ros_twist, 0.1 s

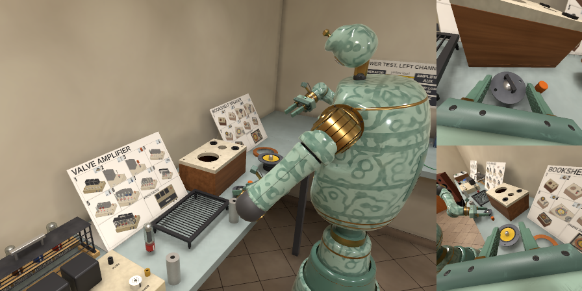R 409 -382 266, 46 77 -43, 86 -51 2, 40. L 436 46 34, 85 -24 -46, -27 -96 1, 73. Base. Camera -106 1066 735, 50 -77 -40, -84 -55 0

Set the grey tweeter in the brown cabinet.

right_twist: {linear: {x: 0.000, y: 0.000, z: 0.000}, angular: {x: 0.00, y: 0.00, z: 0.00}}
right_gripper: {position: 0.040}
left_twist: {linear: {x: 0.012, y: -0.008, z: 0.160}, angular: {x: 0.00, y: 0.00, z: 0.00}}
left_gripper: {position: 0.062}
cmd_vel: {linear: {x: 0.000, y: 0.000}, angular: {z: 0.00}}
